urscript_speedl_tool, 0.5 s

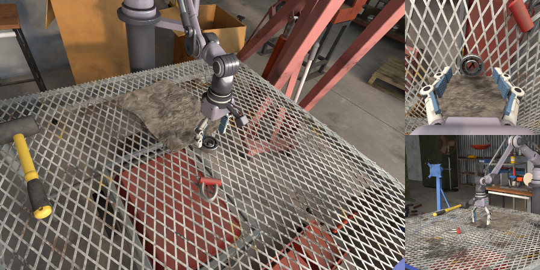R 92 505 488, 1 100 -1, -75 0 -66, 88. Camera 553, 10 72 69, 99 -13 0

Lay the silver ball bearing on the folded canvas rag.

speedl(in_tool([-0.003, -0.001, 0.054, 0.00, 0.00, 0.00]), a=5)
rq_move(44)
